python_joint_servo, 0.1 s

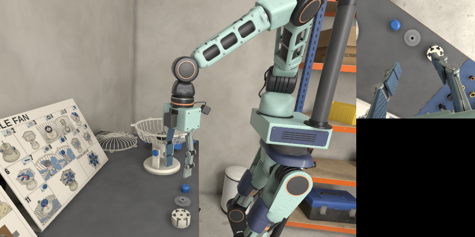R joints -76 49 -47 98 43 53 143, 405 352 147, 0 -1 -100, -75 66 -1, 68. Torso joints 427. Base. Camera 369 941 449, 7 -96 -26, -99 -10 7
arm.servo_j([-1.329, 0.856, -0.814, 1.707, 0.743, 0.931, 2.501])
arm.gripper.move(0.068)
torso.move(0.427)
base.move(0.000, 0.000, 0.000)

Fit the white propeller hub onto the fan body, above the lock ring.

arm.servo_j([-1.322, 0.933, -0.727, 1.642, 0.762, 0.880, 2.427])
